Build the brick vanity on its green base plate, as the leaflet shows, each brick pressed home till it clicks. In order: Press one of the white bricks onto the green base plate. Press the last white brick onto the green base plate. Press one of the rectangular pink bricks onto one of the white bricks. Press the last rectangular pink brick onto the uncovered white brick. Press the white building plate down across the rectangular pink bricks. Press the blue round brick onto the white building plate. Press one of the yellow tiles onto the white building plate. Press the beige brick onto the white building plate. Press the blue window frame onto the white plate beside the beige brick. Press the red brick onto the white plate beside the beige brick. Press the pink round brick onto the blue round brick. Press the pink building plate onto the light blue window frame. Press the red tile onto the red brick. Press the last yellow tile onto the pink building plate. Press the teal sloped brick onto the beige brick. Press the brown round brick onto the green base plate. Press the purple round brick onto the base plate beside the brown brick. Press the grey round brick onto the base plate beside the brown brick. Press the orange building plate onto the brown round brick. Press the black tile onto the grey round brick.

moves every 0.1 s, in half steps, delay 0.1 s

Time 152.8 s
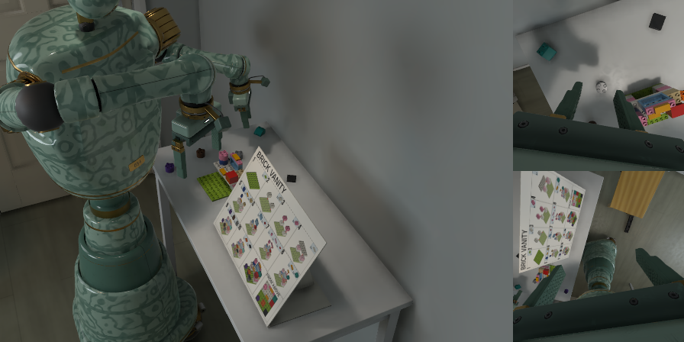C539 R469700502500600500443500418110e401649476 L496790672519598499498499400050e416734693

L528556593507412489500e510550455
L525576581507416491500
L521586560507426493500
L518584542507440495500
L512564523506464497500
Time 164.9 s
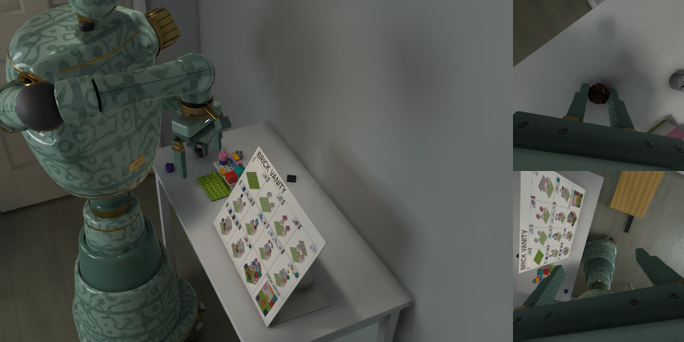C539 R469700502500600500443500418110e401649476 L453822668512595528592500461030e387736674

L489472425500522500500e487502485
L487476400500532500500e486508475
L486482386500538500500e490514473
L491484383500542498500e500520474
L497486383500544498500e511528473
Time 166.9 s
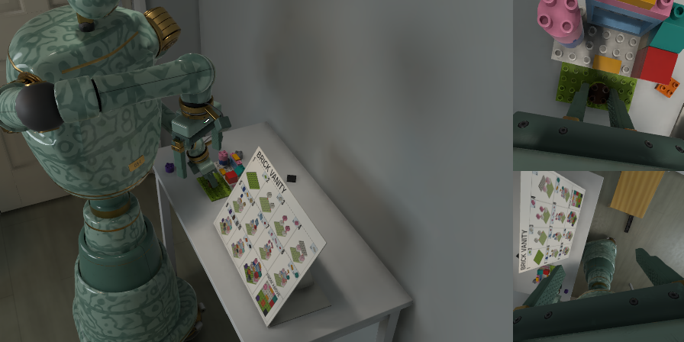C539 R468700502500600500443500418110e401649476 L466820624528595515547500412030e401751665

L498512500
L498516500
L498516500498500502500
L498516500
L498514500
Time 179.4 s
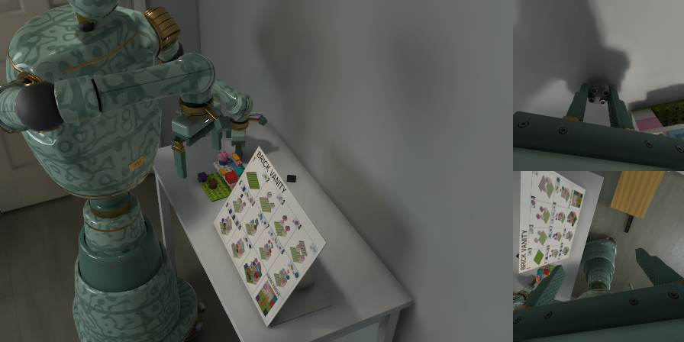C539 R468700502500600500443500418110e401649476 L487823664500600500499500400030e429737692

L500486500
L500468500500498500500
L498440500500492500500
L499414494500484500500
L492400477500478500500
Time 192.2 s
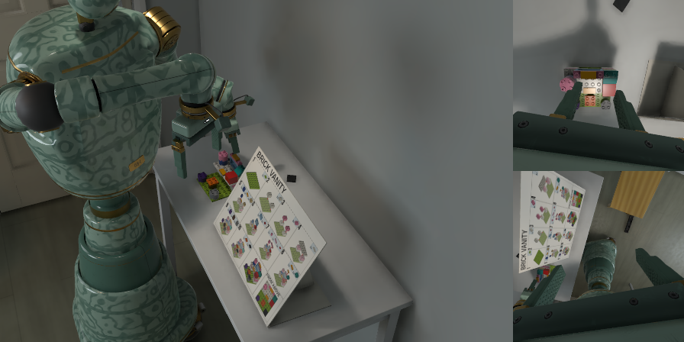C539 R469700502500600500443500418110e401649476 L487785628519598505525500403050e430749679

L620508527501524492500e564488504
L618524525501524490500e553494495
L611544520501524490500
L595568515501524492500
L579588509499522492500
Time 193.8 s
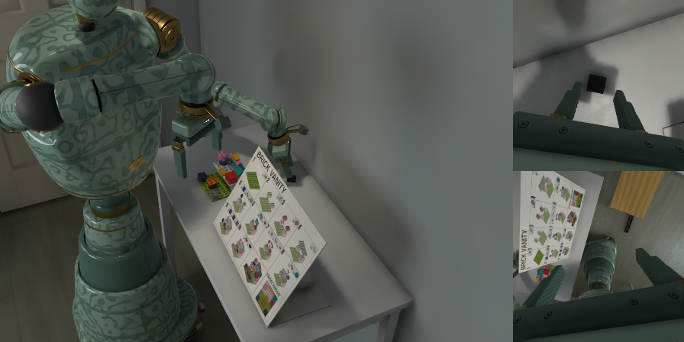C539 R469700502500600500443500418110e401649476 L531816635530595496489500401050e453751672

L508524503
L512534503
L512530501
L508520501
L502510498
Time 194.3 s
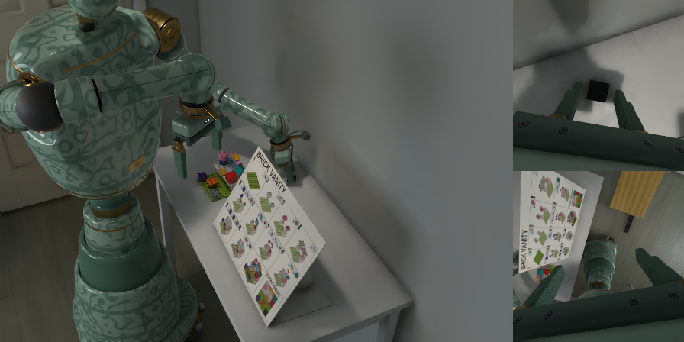C539 R469700502500600500443500418110e401649476 L534822635530595496489500401050e455752669

hold
L500500500
hold
L500500500500500498460
L498498500500500498460
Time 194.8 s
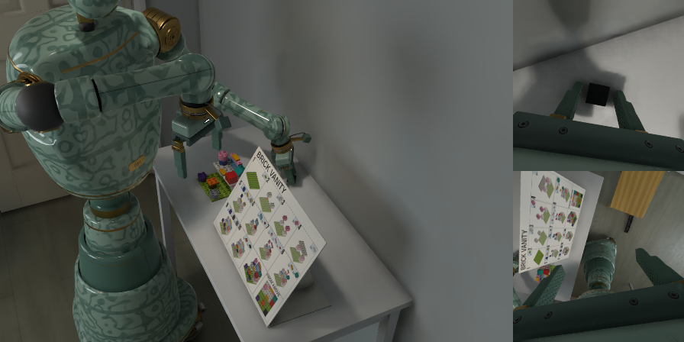C539 R469700502500600500443500418110e401649476 L534824635531595496489500401047e455752668

L498498500500500500468
hold
hold
L496490502
L492476501
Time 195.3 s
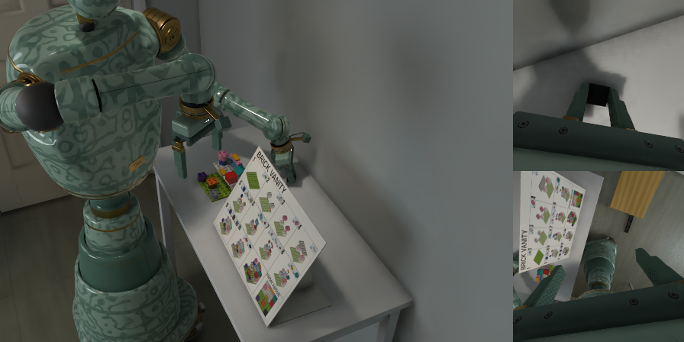C539 R469700502500600500443500418110e401649476 L534824635531595497489500401031e455752668

L484452501500508500500
L476428502500516502500
L462410499500522502500
L450402493500528502500
L433410484500534502500
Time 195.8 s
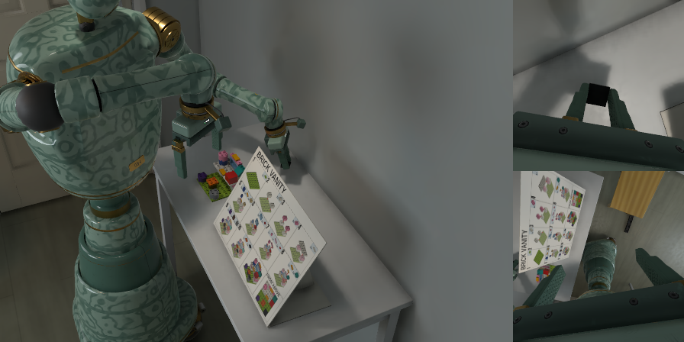C539 R469700502500600500443500418110e401649476 L527807635530595493477500403031e451747677

L416426472500536502500
L403448461500538502500e462474539
L396468454500540500500
L390484450500540502500
L390492450500540502500
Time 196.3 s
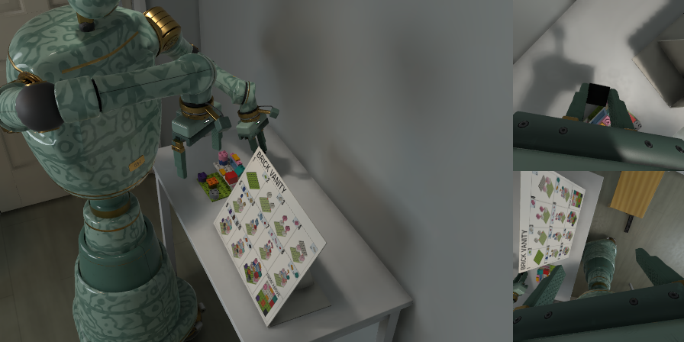C539 R469700502500600500443500418110e401649476 L503791626527595484445501416031e443739689

L390502448500540502500
L388512448498540502500e456508498
L398536453498536502500e453514490
L413562460500534500500
L440578472500528500500
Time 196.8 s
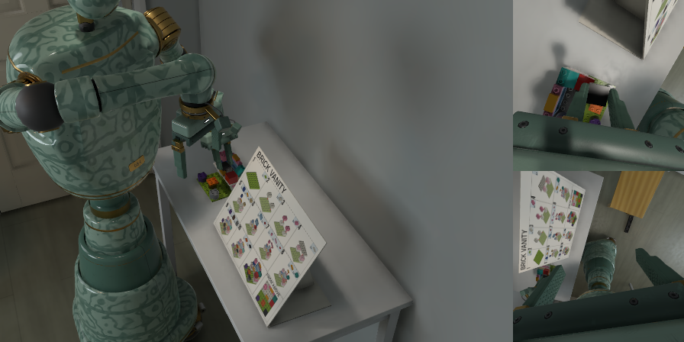C539 R468700502500600500443500418110e401649476 L475796613519595476420500440031e432739690

L467584485498522500500
L484568495498514500500
L494544499500508500500
L498522500
hold
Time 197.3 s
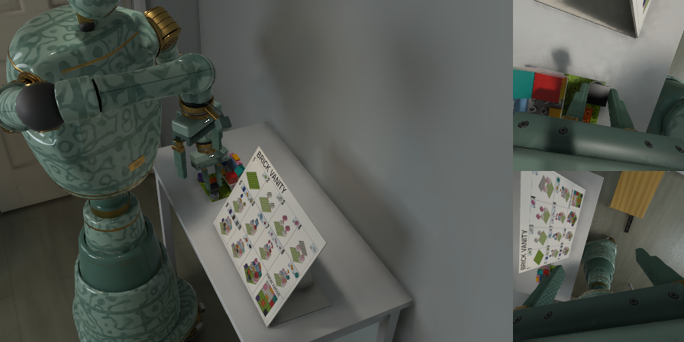C539 R469700502500600500443500418110e401649476 L469814610515595473412501453031e429743687

hold
L502508500
L502516500
L500516500
L500510500
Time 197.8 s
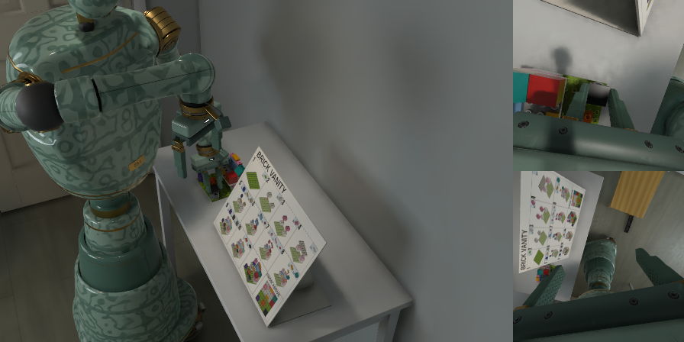C539 R469700502500600500443500418110e401649476 L469816609515595473412501453031e429743686

hold
hold
L498500502
hold
hold
L500502500
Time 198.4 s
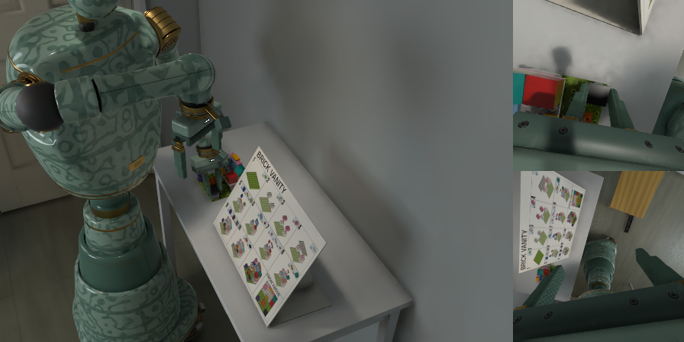C539 R469700502500600500443500418110e401649476 L469817609515595473412501453031e429744686

L500506500
L500510500
L500514500
L500516500
L500516502
hold
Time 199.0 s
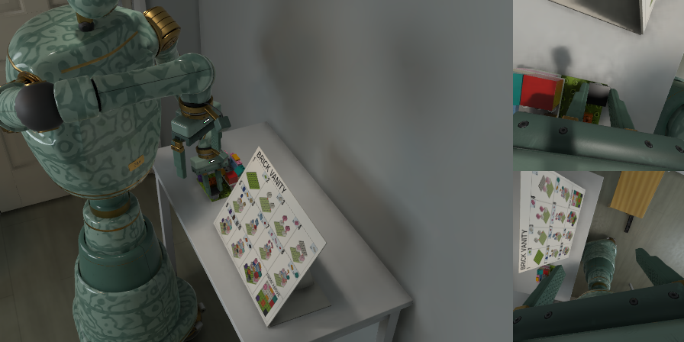C539 R468700502500600500443500418110e401649476 L469818609515595473412501453031e429744686

L500512502
L500508502
L500504500
L500500500
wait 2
L500500500500500500510
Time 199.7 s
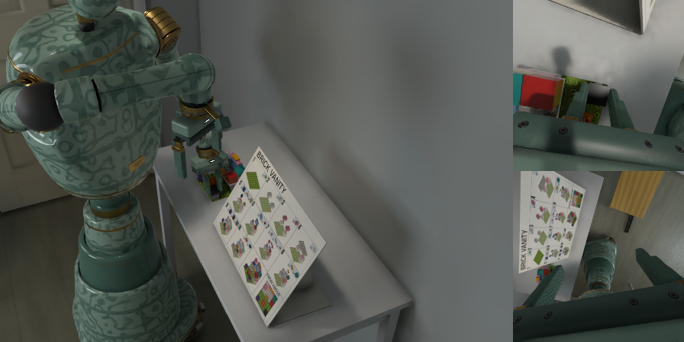C539 R469700502500600500443500418110e401649476 L469818609515595473412501453031e429744686

hold
hold
hold
L500494500
L500482500
L492462501502496502500
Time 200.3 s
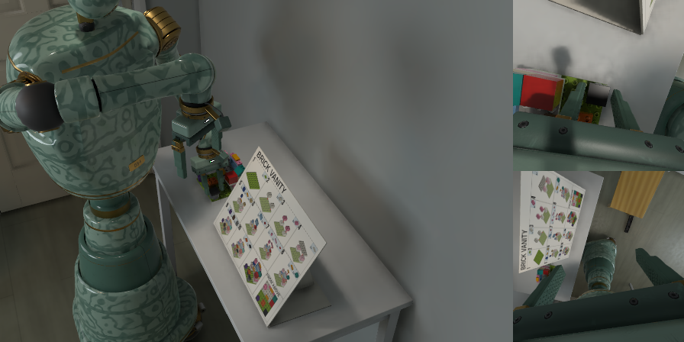C539 R469700502500600500443500418110e401649476 L469818609515595473412501453041e429744686

L480440500508486505500
L464424499511476507539
L446412497517466512500
L460418502521460516500e432544432
L503438510520458518500
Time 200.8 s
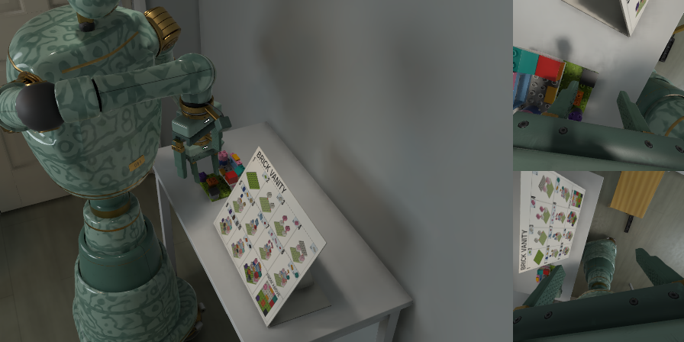C539 R469700502500600500443500418110e401649476 L461801609513598483420500439076e421745683

L544462520518460518500
L570486524515466515500
L566498520511474513500
L545492514505484509500e546518476
L521486508504494502500e536504501
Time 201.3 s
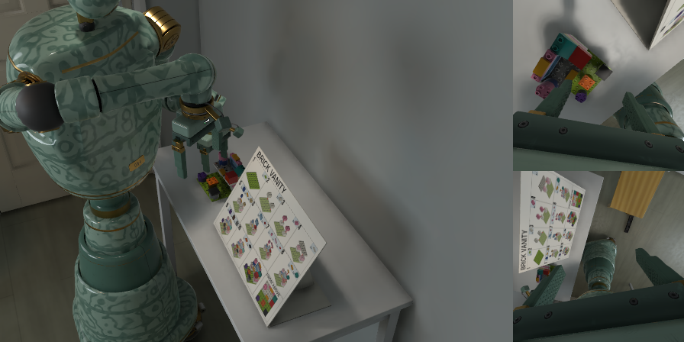C539 R469701502500600500443500418110e401649476 L470792614502600498443500418080e420758663

hold
hold
hold
hold
hold
L506494503500500500530e515498509
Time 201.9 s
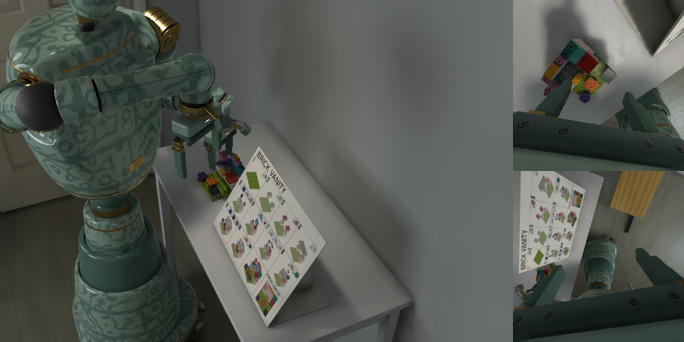C539 R469700502500600500443500418110e401649476 L474790615500600500447500415080e425758663

L516488505e534494521
L529478509e561484536
L541470514e586470550
L551462517e605452562
L555456519e607440560
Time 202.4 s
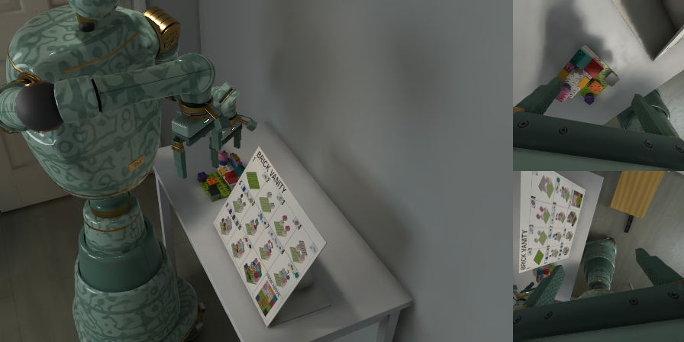C539 R469700502500600500443500418110e401649476 L480786617500600500446500416110e437755670

L553456519e590438548
L545462514e571444535
L531474511500498500500e546460522
L520484506e527474512
L510492503500500500500e513486507
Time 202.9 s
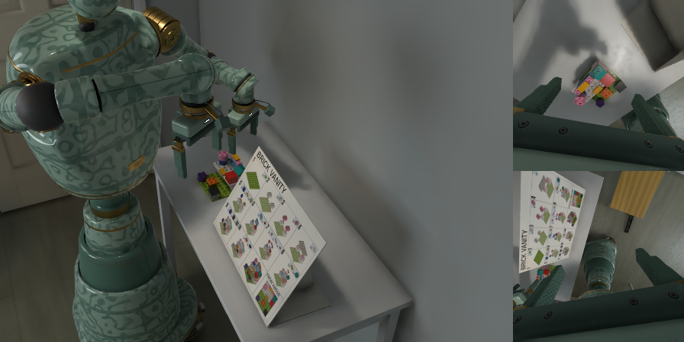C539 R469701502500600500443500418110e401649476 L492776621500600500447500415110e459740682

hold
hold
hold
hold
hold
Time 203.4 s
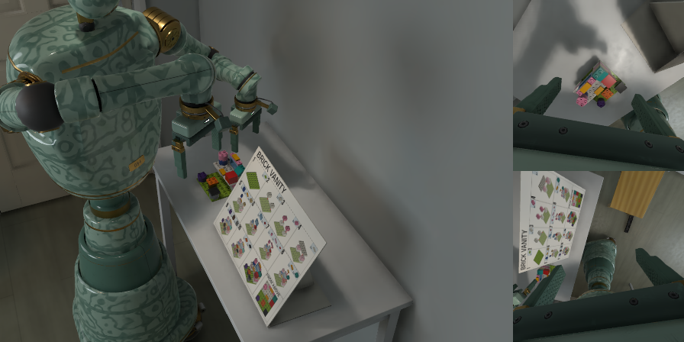C539 R469700502500600500443500418110e401649476 L493775621500600500447500415110e461738683

hold
hold
hold
hold
hold
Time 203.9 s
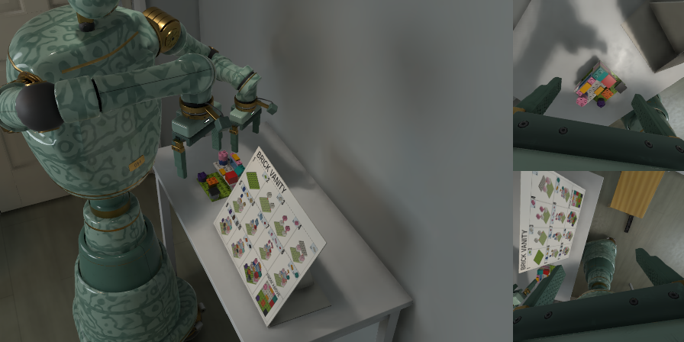C539 R469700502500600500443500418110e401649476 L493775621500600500447500415110e461739683

done
